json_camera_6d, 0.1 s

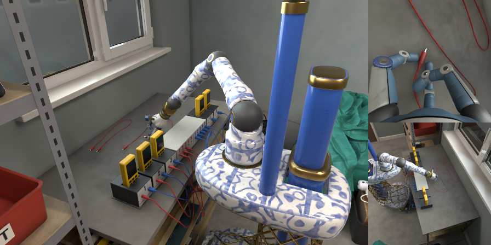R -196 64 1450, -58 66 47, 0 -58 81, 23, tips 0 -33 139, -18 -11 95, -4 1 144. Base. Camera 1501, -4 -88 -47
{"arm": {"position": [-0.196, 0.064, 1.450], "rotation": [-0.815, -0.469, -0.340, -0.004, -0.582, 0.813], "gripper": 0.023, "thumb": [0.000, -0.033, 0.139], "index": [-0.018, -0.011, 0.095], "middle": [-0.004, 0.001, 0.144]}, "base": [0.000, 0.000, 0.000]}

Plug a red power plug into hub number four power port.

{"arm": {"position": [-0.198, 0.066, 1.448], "rotation": [-0.812, -0.454, -0.367, -0.051, -0.571, 0.820], "gripper": 0.023, "thumb": [0.000, -0.034, 0.140], "index": [-0.018, -0.011, 0.095], "middle": [-0.004, 0.001, 0.144]}, "base": [0.000, 0.000, 0.000]}
